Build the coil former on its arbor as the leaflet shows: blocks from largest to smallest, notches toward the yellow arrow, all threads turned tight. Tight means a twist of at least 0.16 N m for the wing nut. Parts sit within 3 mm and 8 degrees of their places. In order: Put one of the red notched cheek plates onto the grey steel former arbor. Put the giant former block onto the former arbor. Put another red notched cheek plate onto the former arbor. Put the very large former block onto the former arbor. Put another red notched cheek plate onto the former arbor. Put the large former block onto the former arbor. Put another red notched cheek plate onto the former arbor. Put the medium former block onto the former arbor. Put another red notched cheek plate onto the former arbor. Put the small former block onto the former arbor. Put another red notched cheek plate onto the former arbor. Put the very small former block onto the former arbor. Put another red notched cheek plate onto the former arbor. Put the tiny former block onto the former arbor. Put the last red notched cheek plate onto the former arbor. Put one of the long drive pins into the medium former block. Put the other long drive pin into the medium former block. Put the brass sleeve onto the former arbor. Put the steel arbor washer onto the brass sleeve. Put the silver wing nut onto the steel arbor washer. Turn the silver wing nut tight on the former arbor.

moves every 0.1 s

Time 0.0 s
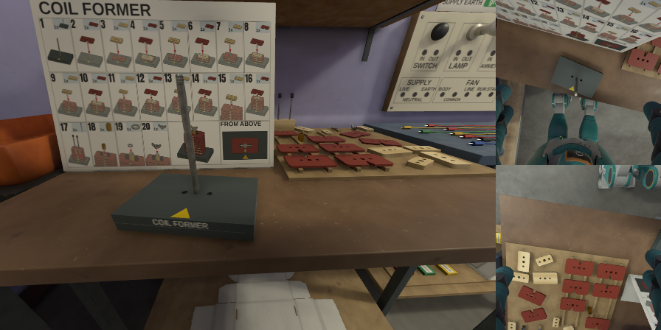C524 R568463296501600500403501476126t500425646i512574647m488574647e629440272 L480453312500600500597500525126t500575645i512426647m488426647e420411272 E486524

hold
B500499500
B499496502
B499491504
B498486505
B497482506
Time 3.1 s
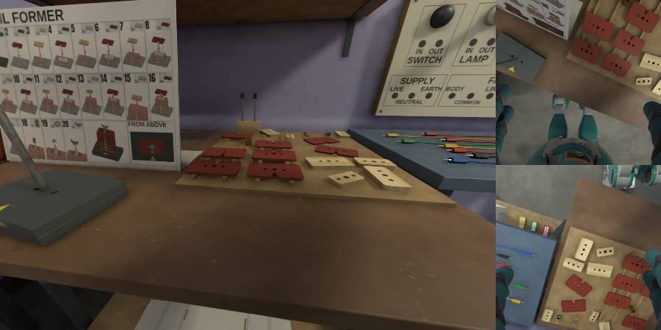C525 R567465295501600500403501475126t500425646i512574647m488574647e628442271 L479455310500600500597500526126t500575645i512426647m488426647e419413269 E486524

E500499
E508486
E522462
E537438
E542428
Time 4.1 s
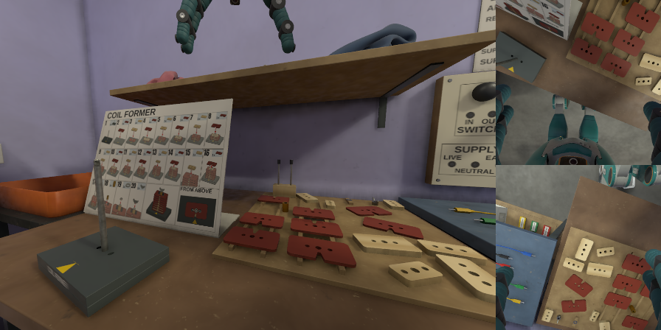C506 R578474279501600500400501494126t500425646i512574647m488574647e632451244 L495464312500600500600500506126t500575645i512426647m488426647e427422284 E496506

hold
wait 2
L498499502500499500500
L488495510501495499500
L472488523503489498500
L452481536505482497500
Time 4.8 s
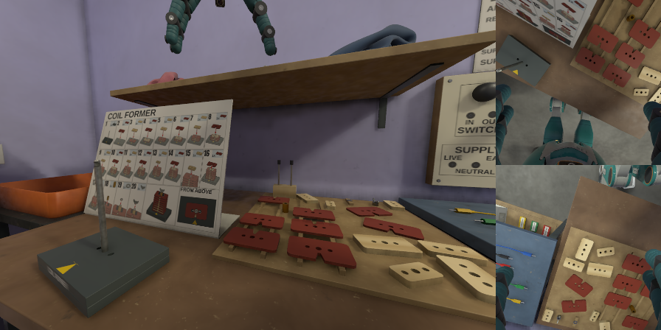C506 R578474279501600500400501495126t500425646i512574647m488574647e632451244 L486460319502600503598497517126t500575645i512426647m488426647e423422283 E497506

L432477542506476496500
L416477542505471496500
L404479536504469496500
L401483526504469497500
L407489515503472497500
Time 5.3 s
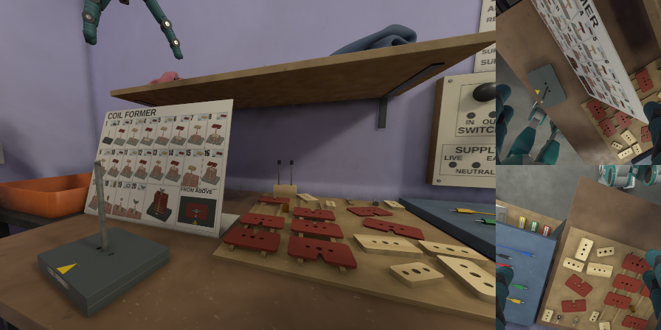C506 R578474279501600500400501495126t500425646i512574647m488574647e633451243 L438450337505599513575488565126t500575645i512426647m488426647e402425275 E497506

L423494506501477498500
L445497501500483499500
L471499500500491500500
hold
L500500500
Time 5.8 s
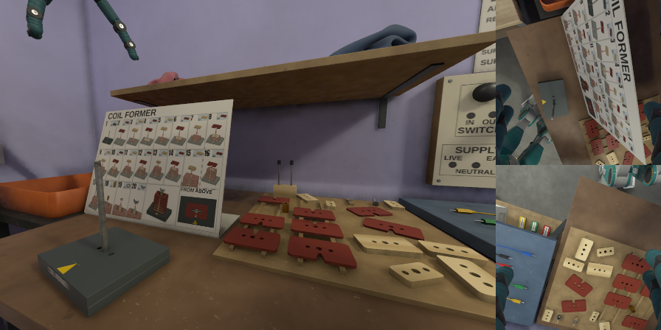C506 R578474279501600500400501495126t500425646i512574647m488574647e633451244 L418449338505599514559486579126t500575645i512426647m488426647e392428269 E497506

hold
hold
hold
R499500502501501500500
R496501507503504501500
R492502512505507502500
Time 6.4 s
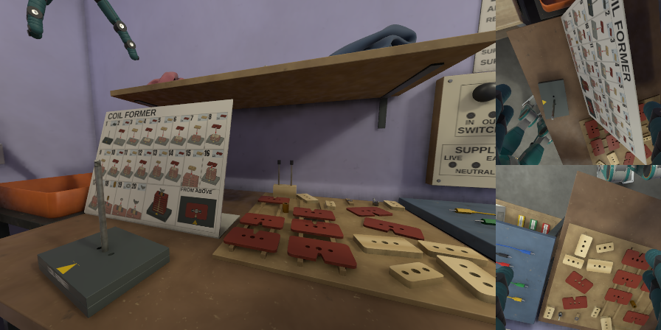C506 R577474281501600502400501497126t500425646i512574647m488574647e632451244 L418449338504599514559486579126t500575645i512426647m488426647e392428270 E497506

R489502517508509503500
R486502522511511504500
R484501527513513506500
R482500532515515508500
R481497536517516509500
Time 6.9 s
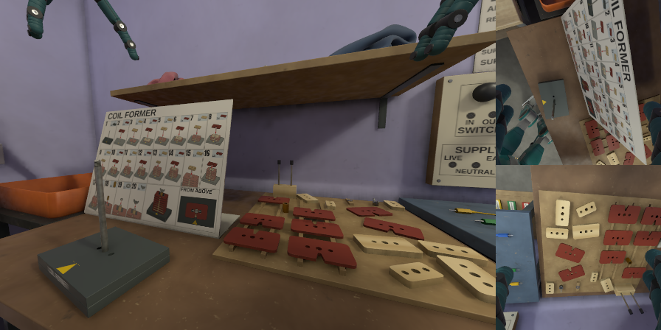C506 R568475296494596527403488521126t500425646i512574647m488574647e631447244 L418449338504599514560486579126t500575645i512426647m488426647e392428270 E497506

R480494539519516511500e496489497
R479490541520515513500e496488496
R477484544523515516500e496488495
R478481541523513517500e496490495
R478477537523510518500e497491494
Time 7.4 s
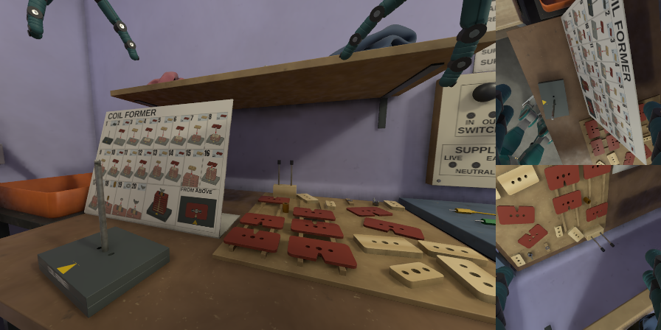C506 R557467319483576563418453534126t500425646i512574647m488574647e628440242 L418449338504599514559486579126t500575645i512426647m488426647e392428270 E497506

R477474532522506519500e497491493
R477472526521502520500e497491491
R477471519519499520500e498492490
R476471512517496520500e497493490
R476473505514493519500e497494489
